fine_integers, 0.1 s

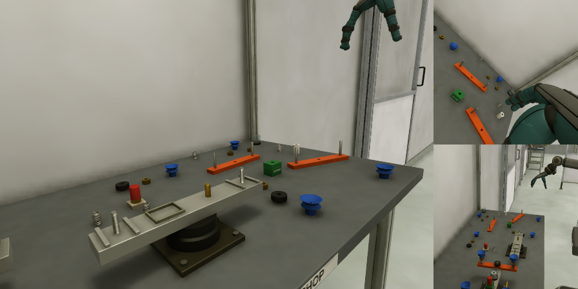R 461 -62 315, 0 0 -100, 100 0 0, 81, tips 13 -10 103, 18 89 104, 3 90 105. Base. Camera 185 495 247, 82 -53 -23, -55 -83 -6
46129,-6217,31508,22205,22212,7,8060,1258,-1034,10330,1784,8896,10429,337,8961,10529,0,0,0

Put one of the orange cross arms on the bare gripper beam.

46153,-6129,31503,22205,22206,0,8060,1258,-1031,10331,1785,8896,10429,337,8961,10529,3895,2963,563
